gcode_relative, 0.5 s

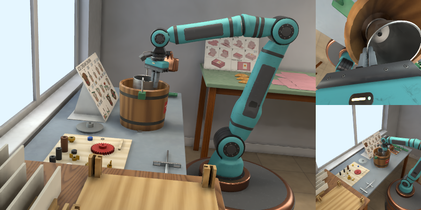R 448 70 212, 4 2 -100, 86 -51 2, 4. Base. Camera 168 1664 645, 15 -94 -31, -98 -18 8

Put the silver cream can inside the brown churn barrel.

G91 G1 X0.4 Y0.7 Z-7.1 A0.0 B0.0 C0.0 S0.0
